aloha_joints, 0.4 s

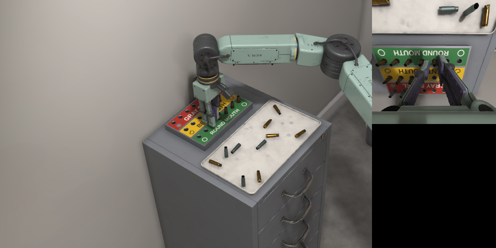R joints 38 96 -85 80 -84 96 -137, 814 30 836, 0 0 -100, 0 100 0, 19. Torso joints 579. Base. Camera -60 950 1998, 54 -50 -68, -74 -66 -10
[0.657, 1.682, -1.481, 1.405, -1.474, 1.678, -2.385, 0.16, 0.579, 0.000, 0.000, 0.000]

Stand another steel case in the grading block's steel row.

[0.750, 1.716, -1.436, 1.706, -1.490, 1.627, -2.175, 0.16, 0.579, 0.000, 0.000, 0.000]
